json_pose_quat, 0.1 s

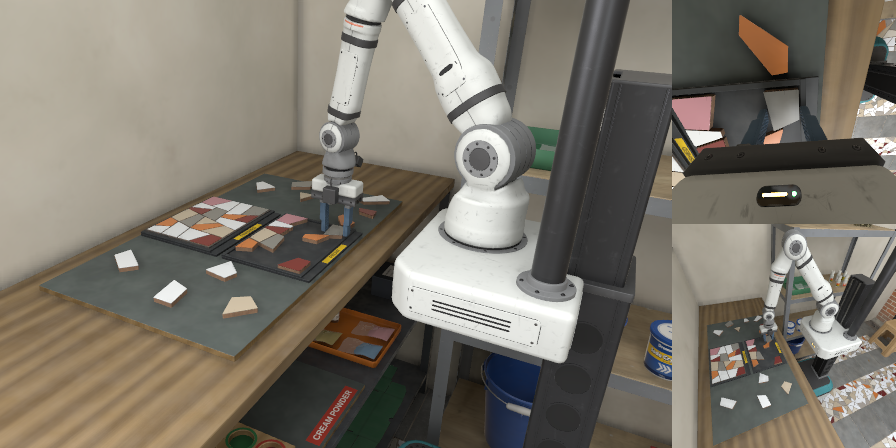R 414 -86 37, 0 -1 -100, -100 -2 0, 48. Base. Camera -115 985 573, 41 -82 -40, -89 -46 4
{"arm": {"position": [0.414, -0.086, 0.037], "rotation": [0.001, 0.714, -0.700, 0.004], "gripper": 0.048}, "base": [0.000, 0.000, 0.000]}

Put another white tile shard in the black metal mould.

{"arm": {"position": [0.414, -0.086, 0.044], "rotation": [0.001, 0.716, -0.698, 0.004], "gripper": 0.058}}
